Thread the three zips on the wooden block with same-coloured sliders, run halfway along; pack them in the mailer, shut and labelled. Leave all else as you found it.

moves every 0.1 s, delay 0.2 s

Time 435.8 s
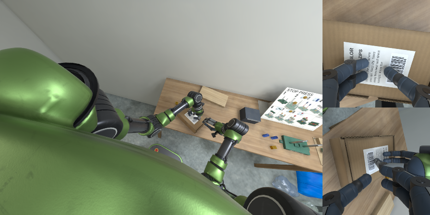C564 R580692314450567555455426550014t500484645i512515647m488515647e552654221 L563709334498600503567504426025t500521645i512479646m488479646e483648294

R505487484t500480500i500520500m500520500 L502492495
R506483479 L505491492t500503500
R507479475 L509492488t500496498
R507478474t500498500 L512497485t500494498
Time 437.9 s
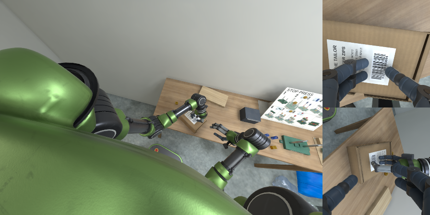C564 R586677296450567555455426550060t500461646i512538647m488538647e547654216 L567708328497600503567504426027t500523645i512479646m488479646e484647293

hold
L498503501
Lt500500501
hold
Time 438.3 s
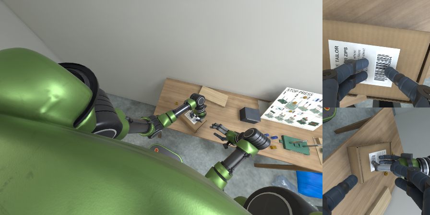C564 R586677296450567555455426550060t500461646i512538647m488538647e547654217 L567709329498600503567504426025t500522645i512479646m488479646e484647294

hold
L498497500t500510500i500490500m500491500
L498490500t500521500i500483500m500483500
L498477501t500523499i500484500
L496464503t500512500
L492453507t500502500
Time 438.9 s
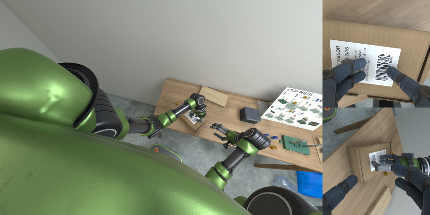C564 R586677296450567555455426550060t500461646i512538647m488538647e547654217 L566708330498600503567504426040t500530646i512473646m488473647e484647293

L488448511t500497500
L483447517t500497500
L479451521
L478460523
